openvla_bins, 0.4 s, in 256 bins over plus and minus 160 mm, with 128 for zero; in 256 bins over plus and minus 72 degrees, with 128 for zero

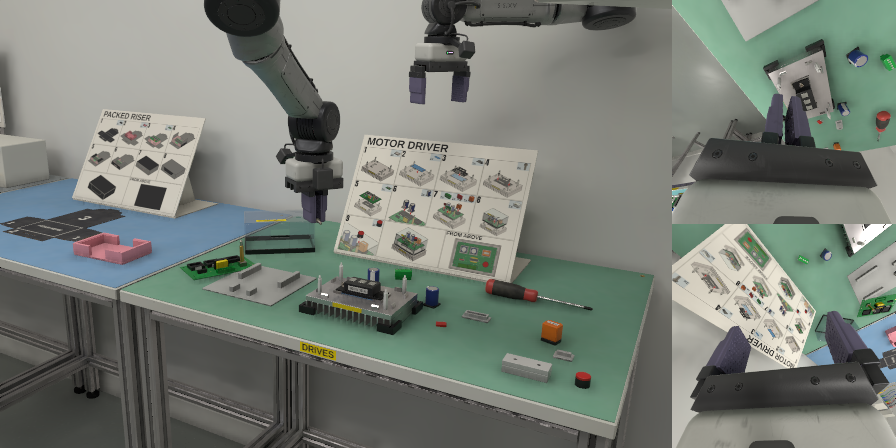R 207 -257 1314, -1 96 28, -87 13 -48, 94. L -41 -19 1214, -1 96 28, 90 -11 43, 8. Base. Camera 1349, 1 -96 -28

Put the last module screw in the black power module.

128 128 128 128 128 128 255 134 131 126 137 124 132 0 128 128 128
